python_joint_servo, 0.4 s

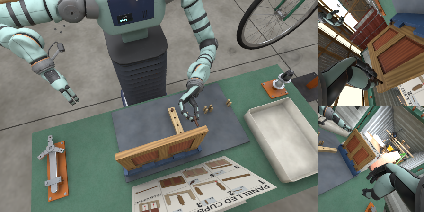R joints 9 94 9 132 96 -62 48, 416 -301 283, 19 7 -98, 92 34 20, 25, tips 12 21 104, 20 59 106, 5 58 105. L joints 32 26 -24 105 24 -21 -54, 601 83 250, 100 1 -1, -2 96 -26, 6, tips 12 -30 104, 20 -46 105, 5 -50 105. Torso joints 290. Base. Camera 814 -98 832, -44 12 -89, 29 96 -2
right.servo_j([0.163, 1.649, 0.153, 2.297, 1.676, -1.088, 0.841])
right.gripper.move(0.025)
right.move_thumb(0.012, 0.021, 0.104)
right.move_index(0.020, 0.059, 0.106)
right.move_middle(0.005, 0.058, 0.105)
left.servo_j([0.563, 0.448, -0.417, 1.830, 0.415, -0.361, -0.945])
left.gripper.move(0.006)
left.move_thumb(0.012, -0.030, 0.104)
left.move_index(0.020, -0.046, 0.105)
left.move_middle(0.005, -0.050, 0.105)
torso.move(0.290)
base.move(0.000, 0.000, 0.000)

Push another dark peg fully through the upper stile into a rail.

right.gripper.move(0.026)
right.move_thumb(0.012, 0.020, 0.105)
left.servo_j([0.584, 0.459, -0.429, 1.800, 0.415, -0.324, -0.955])
left.gripper.move(0.000)
left.move_thumb(0.013, -0.037, 0.102)
left.move_index(0.020, -0.044, 0.104)
left.move_middle(0.006, -0.045, 0.103)
